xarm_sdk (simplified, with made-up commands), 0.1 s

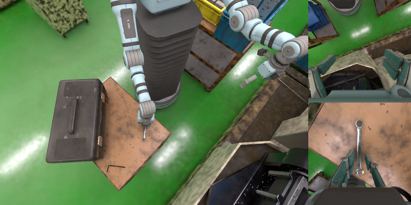R 484 -312 785, 4 -12 -99, -44 -89 9, 30. L 552 212 1037, 0 0 -100, 0 100 0, 120. Camera 683 -351 1670, -32 15 -94, 39 92 1
right.set_servo_cartesian([483.7, -312.0, 785.3, 174.9, -5.0, -25.7])
right.set_gripper_position(212)
left.set_servo_cartesian([552.1, 212.1, 1037.2, 180.0, 0.0, 180.0])
left.set_gripper_position(850)

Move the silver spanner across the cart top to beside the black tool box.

right.set_servo_cartesian([484.4, -312.9, 780.1, 174.9, -5.1, -25.6])
left.set_servo_cartesian([552.2, 212.1, 1037.1, 180.0, 0.0, 180.0])
